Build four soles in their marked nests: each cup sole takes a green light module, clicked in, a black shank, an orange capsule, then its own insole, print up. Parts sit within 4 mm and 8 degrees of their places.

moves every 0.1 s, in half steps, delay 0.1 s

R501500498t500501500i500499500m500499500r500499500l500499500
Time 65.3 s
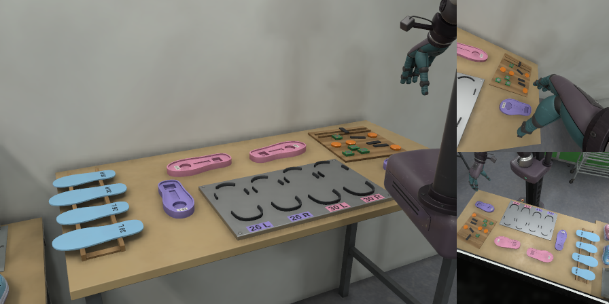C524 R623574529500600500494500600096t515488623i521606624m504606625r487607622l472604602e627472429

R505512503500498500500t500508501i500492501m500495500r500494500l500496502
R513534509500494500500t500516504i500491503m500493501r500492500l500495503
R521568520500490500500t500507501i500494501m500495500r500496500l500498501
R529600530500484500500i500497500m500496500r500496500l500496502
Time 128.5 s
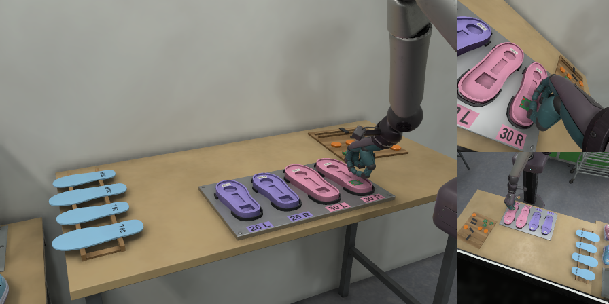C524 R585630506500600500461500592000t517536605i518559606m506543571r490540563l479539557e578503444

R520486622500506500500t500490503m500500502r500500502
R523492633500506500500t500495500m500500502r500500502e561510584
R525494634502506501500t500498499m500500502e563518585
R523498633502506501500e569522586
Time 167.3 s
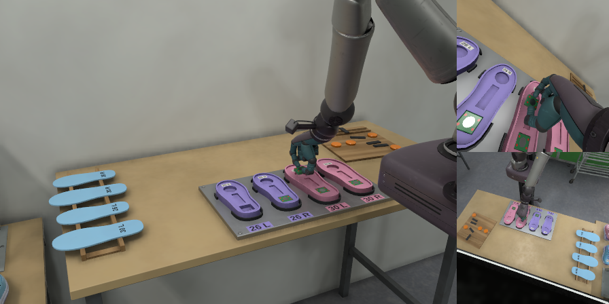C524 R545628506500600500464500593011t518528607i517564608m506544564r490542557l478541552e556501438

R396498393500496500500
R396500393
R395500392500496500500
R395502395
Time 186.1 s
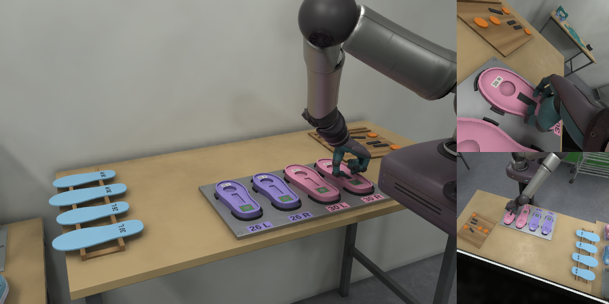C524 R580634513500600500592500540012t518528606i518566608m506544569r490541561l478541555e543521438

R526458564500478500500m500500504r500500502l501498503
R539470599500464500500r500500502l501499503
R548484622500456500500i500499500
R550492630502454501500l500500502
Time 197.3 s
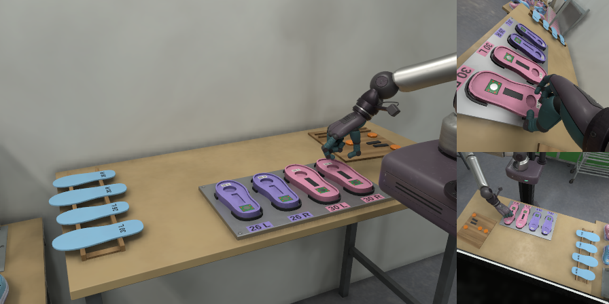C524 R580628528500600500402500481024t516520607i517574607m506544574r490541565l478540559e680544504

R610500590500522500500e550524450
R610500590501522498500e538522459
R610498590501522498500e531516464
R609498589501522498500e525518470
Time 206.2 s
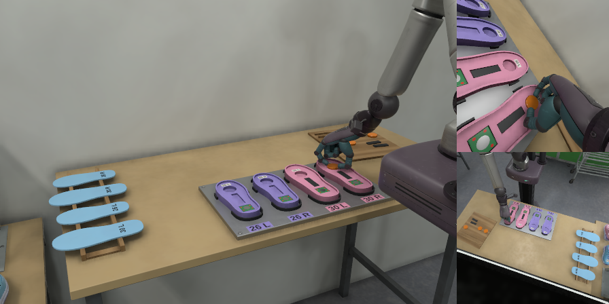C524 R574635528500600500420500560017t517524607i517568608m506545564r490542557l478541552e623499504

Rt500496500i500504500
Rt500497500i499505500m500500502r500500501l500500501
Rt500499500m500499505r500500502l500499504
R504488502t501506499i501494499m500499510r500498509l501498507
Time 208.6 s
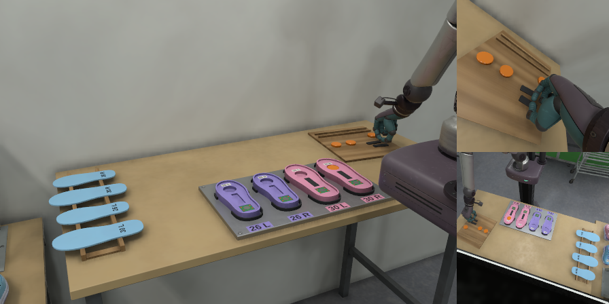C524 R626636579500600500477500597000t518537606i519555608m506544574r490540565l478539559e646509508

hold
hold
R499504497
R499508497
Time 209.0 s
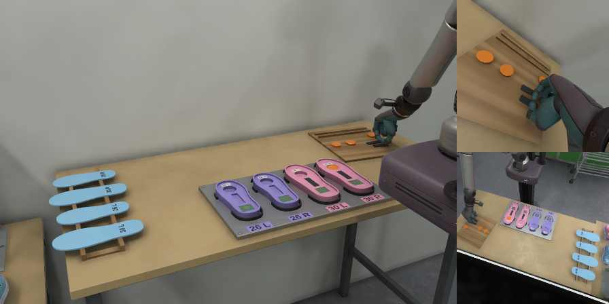C524 R625636579500600500477500597000t518538606i519556608m506544575r490540566l478539559e645509508

R499514497
R498514499
R499512497
R499508497
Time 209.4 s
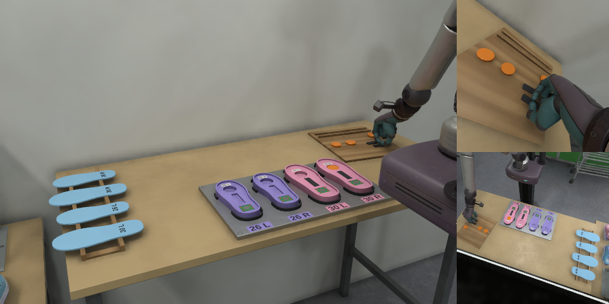C524 R625639579501600500477500597000t518538606i519556608m506544575r490540566l478539559e645510509

hold
R500502496
R502502488
R506502481i499500501
R507502474
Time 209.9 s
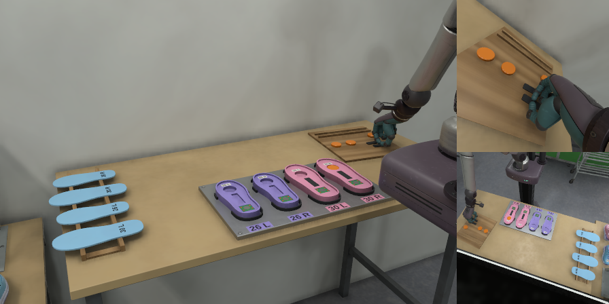C524 R625639578500600500477500597000t518538606i519556607m506544575r490540566l478539559e644511510

R508502473i499501501
R507502474
R507502479
R506498485
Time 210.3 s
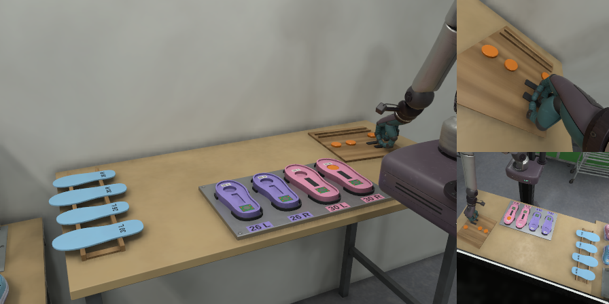C524 R626639575500600500477500597000t518538606i519556607m506544575r490540566l478539559e645509509

R505492491t500494500i499508501
R504490497t499489500i497515501
R504488502i498514500
R503490504i500505499
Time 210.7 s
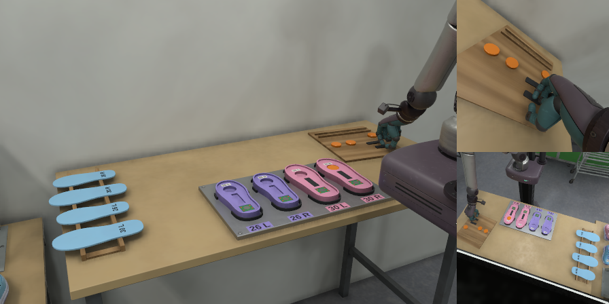C524 R627638573500600500477500597007t518532606i518564608m506544575r490540566l478539559e646508508

R503492504t500498500i500498499
hold
Ri500498500
hold
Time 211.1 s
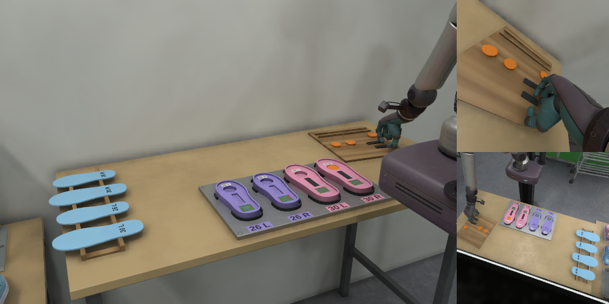C524 R627637574501600500477500597014t517527606i517568608m506544575r490540566l478539559e646508507

hold
R493498505
R486498508
R483500511
R486500508
hold
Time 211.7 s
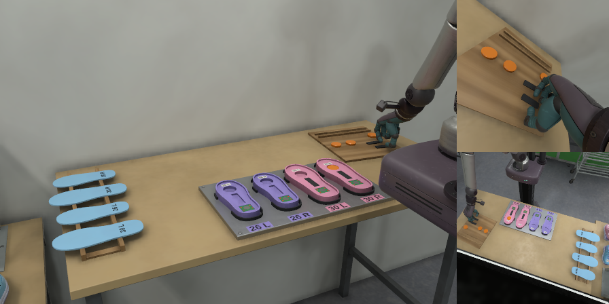C524 R626637575501600500477500597014t517526606i517567608m506544575r490540566l478539559e645508508

R497498501
hold
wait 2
R504498500
R511498501
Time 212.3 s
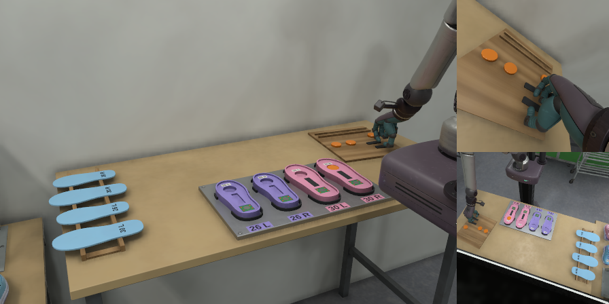C524 R625637576501600500477500597014t517526606i517567608m506544575r490540566l478539559e644508508

R512498502
R511498501
R507500499
hold
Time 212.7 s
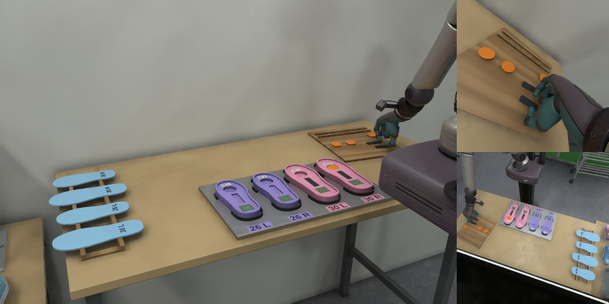C524 R627637577500600500477500597014t517526606i517567608m506544575r490540566l478539559e646509508

hold
hold
R501502498
R502506496500498500500
R502508496
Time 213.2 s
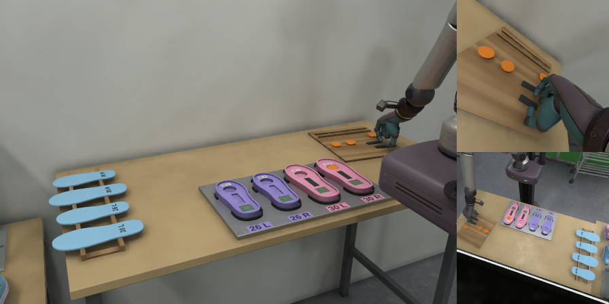C524 R627638577501600500477500597014t517526606i517567608m506544575r490540566l478539559e646509508

R502510496
R501508498
R501506498t500505500i500495500
hold
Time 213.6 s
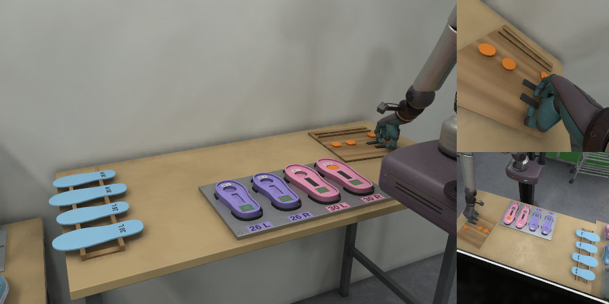C524 R627639577500600500476500597014t517527606i517567608m506544575r490540566l478539559e647510509

Ri500495500
Ri501495500
Rt500501500i500495500
Rt500502500i500495500
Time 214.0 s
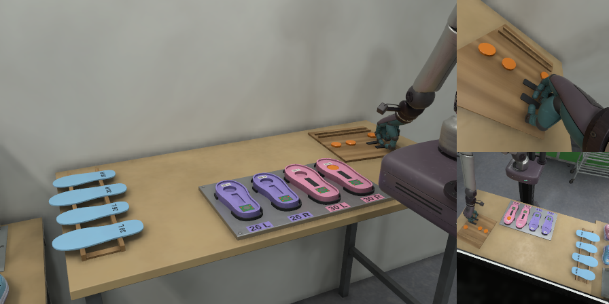C524 R627640577501600500476500597005t517532606i518560608m506544574r490540566l478539559e647511509

Rt500503500i500495500
Rt500501499i500498499m500500499
Rt501503497i501496497m500500497r500501498l501500498
Rr500500497
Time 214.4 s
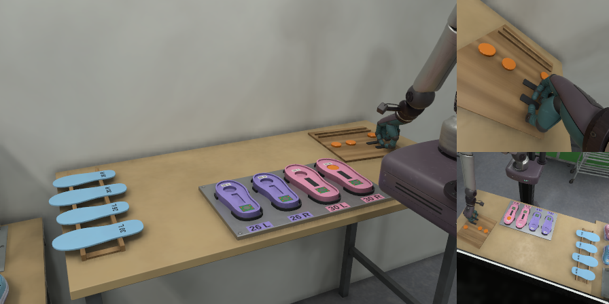C524 R627639577501600500476500597004t517532607i518558609m506544574r490540566l478539559e647511509

R501496498t501505498i501495498m500500497l501500497
R499474497t500504498m500500497r500500497
R494452494500498500500m500500497r500500497l500500498
R470434475500486500500i501494497m500500497r500500497l500500498
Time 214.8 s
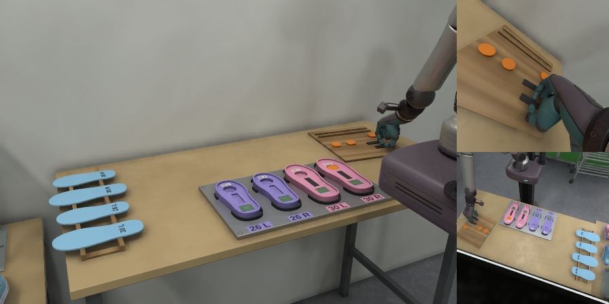C524 R627638577500600500476500597004t518532607i518559609m506544570r490540562l479539556e647510508

R443434451500470500500
R417450427500454500500m500500497r499501498l500501498
R401470414500448500500
R392486409499444502500
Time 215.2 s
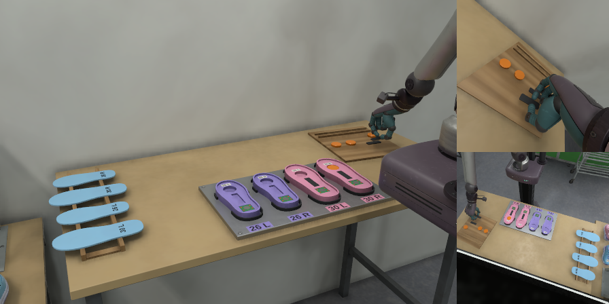C524 R618629569501600500461500592004t518532607i518559609m506544566r490541559l479540554e650503501

R389496407499444502500m500501499r500501499l500501499
R390498406499444502500
R390500406500444500500
R388500405500444500500
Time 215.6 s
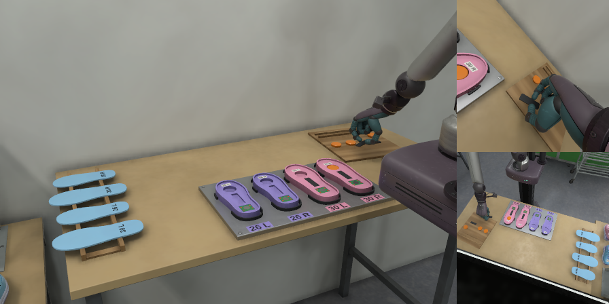C524 R601628555501600500435500576004t518532607i518559609m506545565r490541558l478541553e654503499

R388500405499444502500
R388498405499444502500
R390498406499444502500
R390498406500444500500
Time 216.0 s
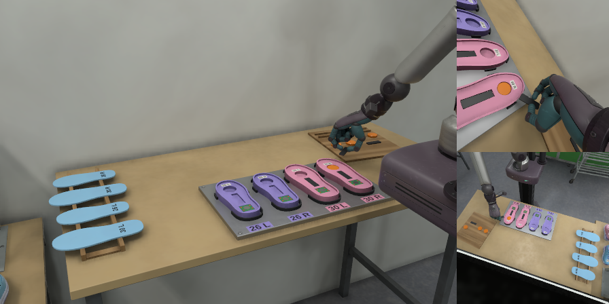C524 R582628540501600500414500552004t518532607i518559609m506545565r490542558l478541552e653505501

R390500406499444502500
R390500406499444502500
R391500407499444502500
R390498406500446500500
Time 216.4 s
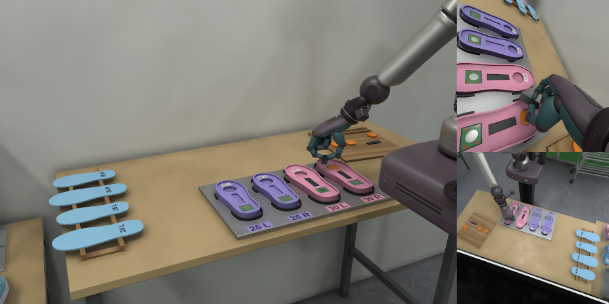C524 R564628525500600500403500523004t518532607i518559609m506545565r490542558l478541552e648508507

R391498404500446500500e445544547
R391498404500444500500e441552550
R392500405499444502500e440564552
R393502408499446502500e432568550
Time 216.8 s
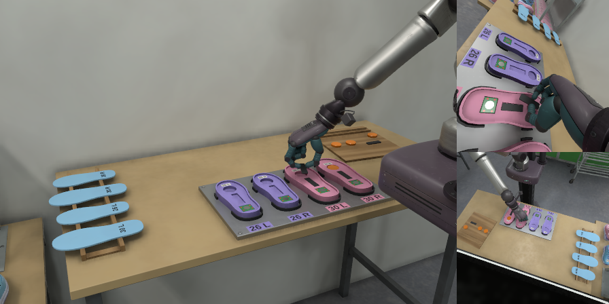C524 R546628510501600500400501492004t518532607i518559609m506545565r490542558l478541552e639514514

R397506412499448502500
R420516429500458500500
R445524450500468500500
R473526474
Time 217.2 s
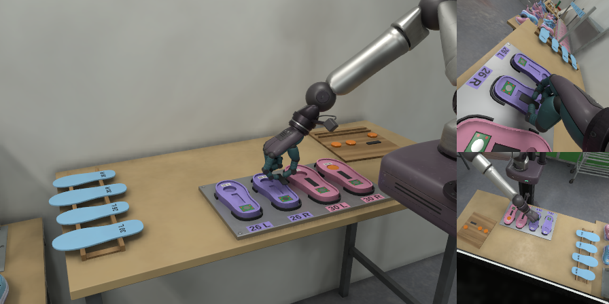C524 R531629497501600500406501465004t518532607i518559609m506545565r490542558l478541552e627525521

R490520490
R497512496
hold
hold
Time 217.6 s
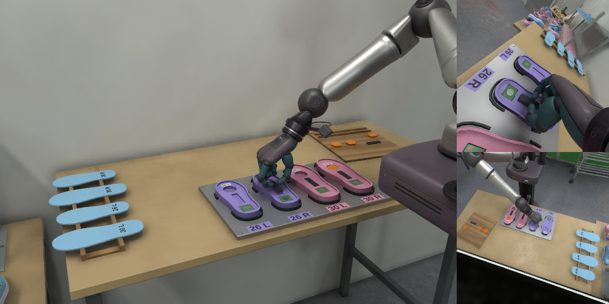C524 R528633495500600500408500460004t518532607i518559609m506545565r490542558l478541552e623530524

R503500499
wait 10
R502502501
R502504501
R502508501
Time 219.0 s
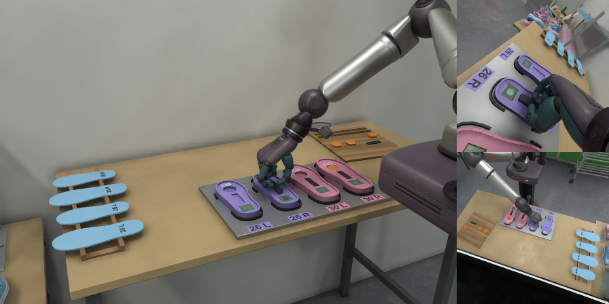C524 R528633495500600500408500460004t518532607i518559609m506545565r490542558l478541552e623530524

R502510501
R503508499
hold
hold
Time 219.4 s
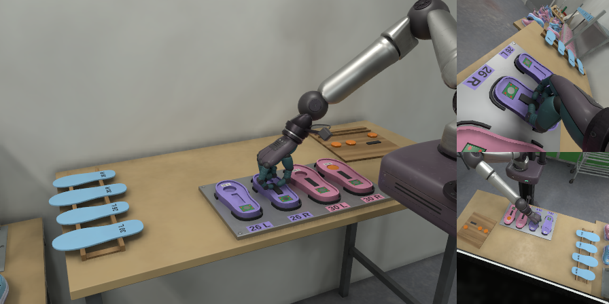C524 R528635496500600500408500460004t518532607i518559609m506545565r490542558l478541552e622531524

hold
hold
Rt499502499i500497498
Rt500500499i500499500
Rt500498500i500502500
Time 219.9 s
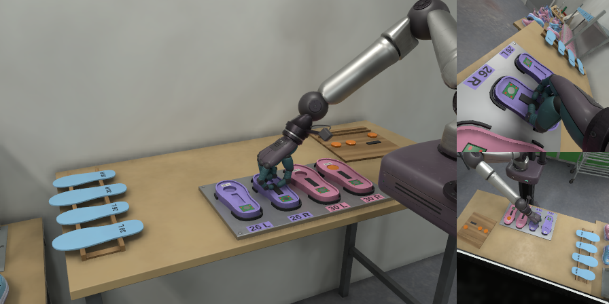C524 R528635496500600500408500460005t518532607i518559609m506545565r490542558l478541552e623532524

Rt501495501i500504500
Rt500497500
Rt500499500
Ri500502500
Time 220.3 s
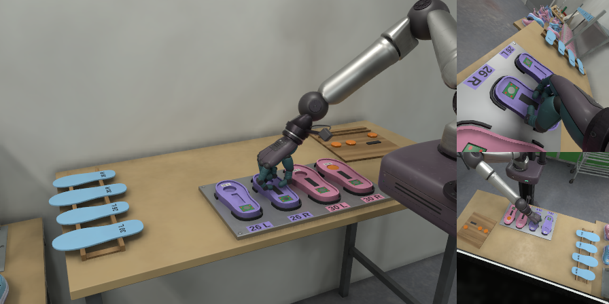C524 R528635496500600500408500460010t518528607i518562608m506545565r490542558l478541552e623532524

Rt500501500
R504488502t500498500i499507500m500499504r500499502l500500502
R508468507500502500500i498507499m500500506r500499504
R528456524500510500500i499504499m500500506l501498503
R556458551502526501500i500499500m500499505l500499503
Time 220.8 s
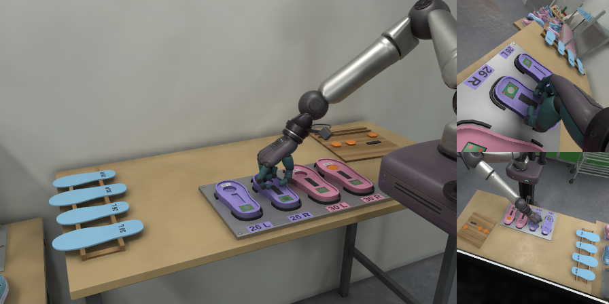C524 R529633496500600500408500460014t518527607i517568608m506544568r490541560l478541554e623531524

R583470577502540501500t499500499r500500502l500500503
R600484593500548500500m500500502r500500502l500500502
R606494599500550500500r500500502l500500502
R605498600500552500500r500500502e592472461
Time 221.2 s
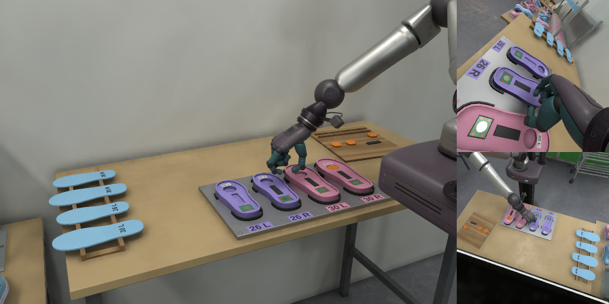C524 R539628506500600501403500477014t517527606i517567608m506543573r490540563l478540558e635523519

R606498599500552500500r500500502l501500501e581472460
R605498600500552500500r500500502
R606498599500552500500l501499501
R605500600500552500500
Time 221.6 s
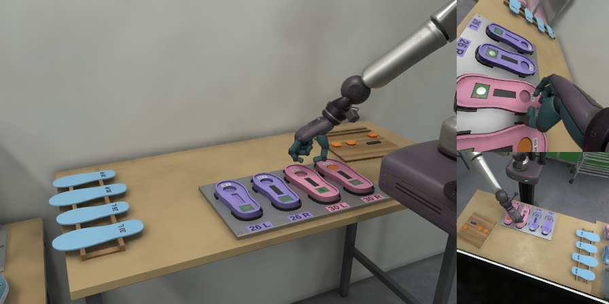C524 R556628522500600500400500506014t517527606i517567608m506544574r490540566l479540559e650518513

R605500600500552500500
R605500600501552498500
R606498599501552498500
R605498600501552498500
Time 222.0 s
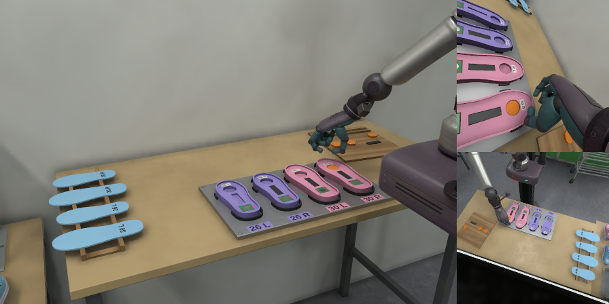C524 R573628539500600499406500534014t517527606i517567608m506544574r490540566l479539560e658515507

R606498599500550500500
R605498600502550501500
R606498599503552499500
R605498600501552498500
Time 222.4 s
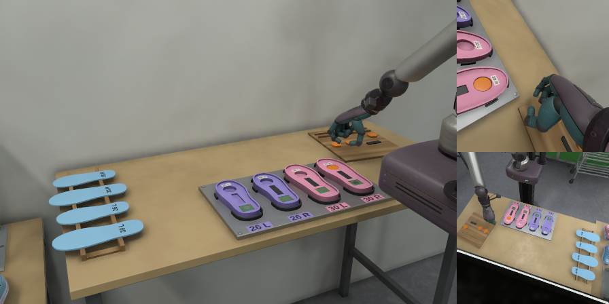C524 R590628555500600499419500559014t517527606i517567608m506544574r490540566l479539560e662513503

R603498599501552498500
R605500600500552500500
R602508597500552500500
R600520593501550498500
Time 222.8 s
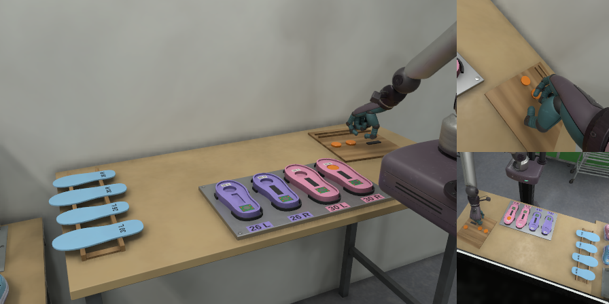C524 R607628571500600499440500580014t517527606i517567608m506544574r490540566l479539560e661512502

R580532575501544498500
R553544549503534499500
R528542524503522499500
R510534507
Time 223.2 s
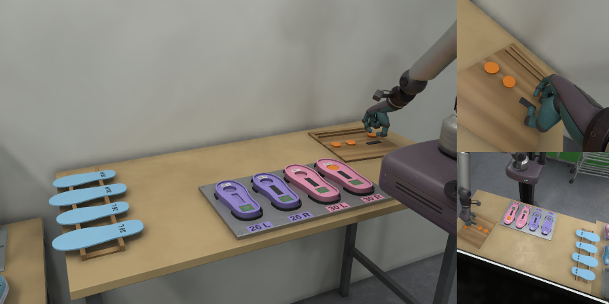C524 R621632584500600499462501593014t517527606i517567608m506544574r490540566l479539560e656514507

R502522501
hold
hold
hold
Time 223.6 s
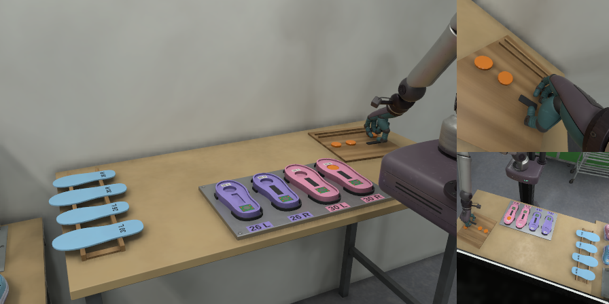C524 R622637586500600500467500594014t517527606i517567608m506544574r490540566l479539560e652515510

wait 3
R499498497
hold
hold
R499502497
R499506497
R499508497
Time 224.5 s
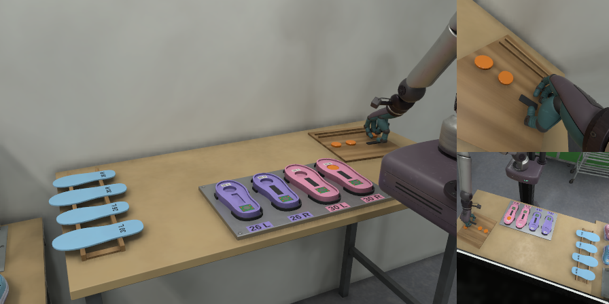C524 R622637586500600500467500594014t517527606i517567608m506544574r490540566l479539560e652515510

R501510498
R501508498
R501506498
hold
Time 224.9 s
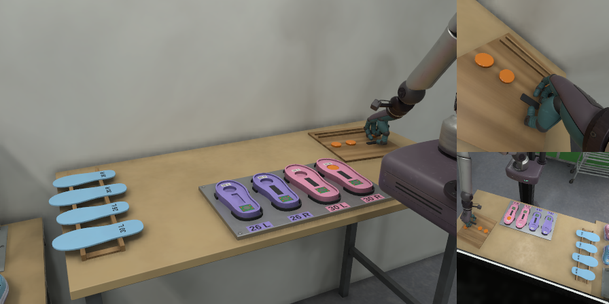C524 R622639585500600500467500594014t517527606i517567608m506544574r490540566l479539560e652516511

hold
Rt501505501i501495500
hold
Rt500504500i500495500
Ri500495500
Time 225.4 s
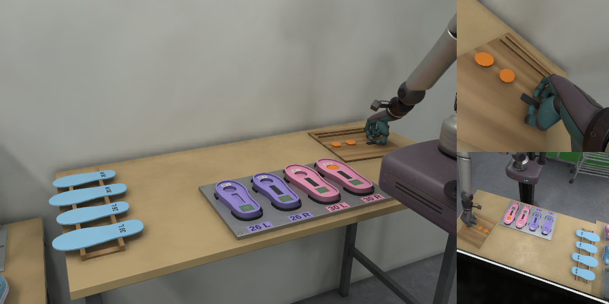C524 R622639586500600500467500594010t517529607i518565608m506544574r490540566l479539560e652517511

Ri501495500
Rt500502500i501494500
Rt500501500i500499500
R499500497t501502498i500498498r500500499l500500499
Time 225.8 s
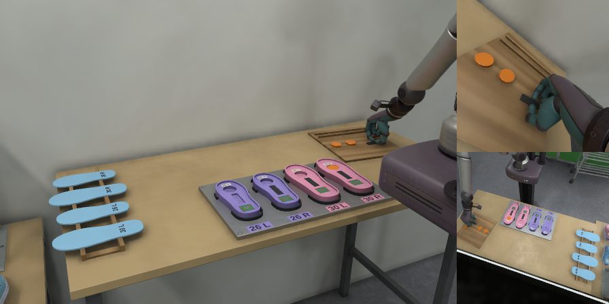C524 R622639586500600500467500594004t517532607i519558609m507544574r490540566l479539560e652517511

R499496497t501503497i501497497m500500497r500500497l500500497
R499474497
R494450494500498500500t500504498i501494497m500500497r500500497l501500497
R470434472500488500500m500500497r500500497
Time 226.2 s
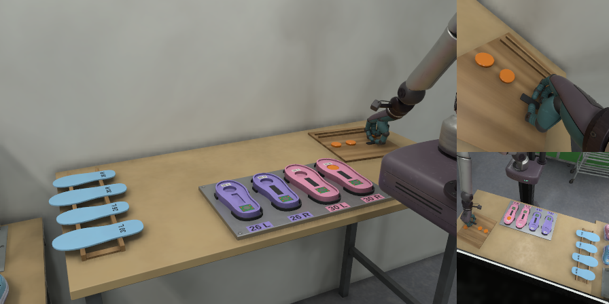C524 R622639585500600500467500594004t518533606i519559608m507544572r490540564l479539557e652516511

R441434445500476500500m500500497r500500497l501501498
R414452424500464500500i501494498m500500497r500500497l500500498
R398472411500458500500
R391488404500456500500m500500497r500501498l500501498
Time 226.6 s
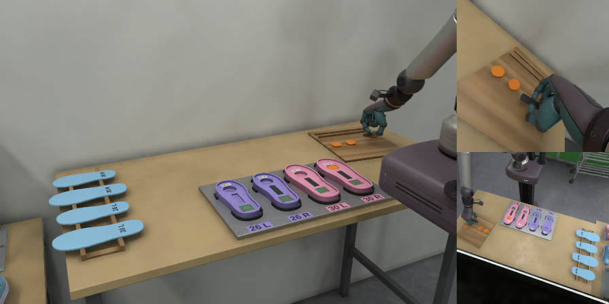C524 R615629579500600500457500590004t518533607i518559608m507544568r490540560l479540555e653509505

R388496400500456500500
R388498400500454500500
R388498400499454502500r499501499l500501499
R390498401497454501500
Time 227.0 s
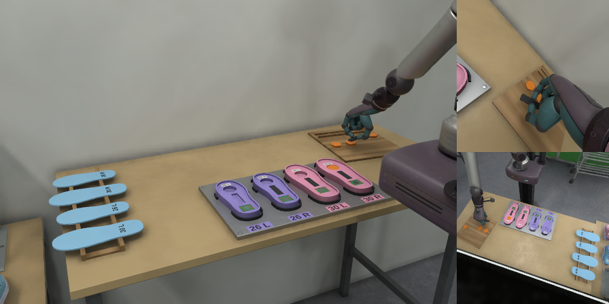C524 R597628564501600501437500577004t518533607i519559609m507544565r490541558l479541553e650505503

R388500400499456502500
R388500400500456500500
R388500400500456500500
R390498401500456500500
